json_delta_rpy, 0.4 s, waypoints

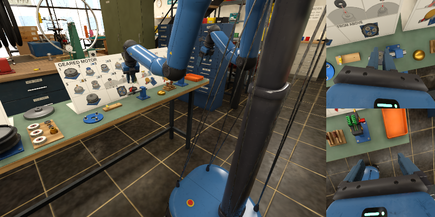R 407 -343 192, 35 -14 -93, -5 -99 13, 94. L 584 177 135, 40 -13 -91, -33 -94 0, 17. Base. Camera -257 697 439, 64 -61 -46, -69 -72 -1

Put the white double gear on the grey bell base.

{"right": {"position": {"x": -0.3, "y": 0.3, "z": -0.1}}, "left": {"position": {"x": -2.3, "y": -0.6, "z": -15.4}, "rotation": {"roll": -0.2, "pitch": -0.1, "yaw": 0.0}, "grip": 0.00}}
